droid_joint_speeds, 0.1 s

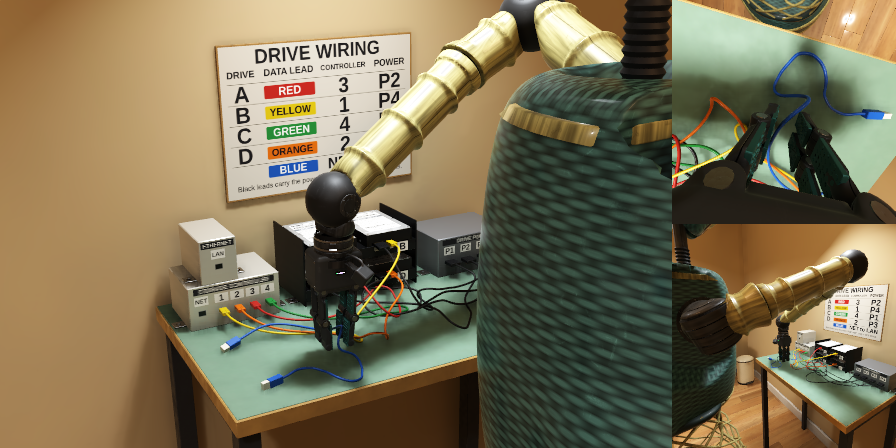R joints 114 16 58 120 -84 -58 -75, 554 77 48, 5 0 -100, 14 99 1, 25. Torso joints 596. Base. Camera -493 692 619, 82 -49 -30, -52 -85 -3

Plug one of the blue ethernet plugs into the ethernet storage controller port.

[0.17, 0.08, 0.16, -0.10, 0.42, -0.19, 0.01, 0.75, -0.001, 0.000, 0.000, 0.00]
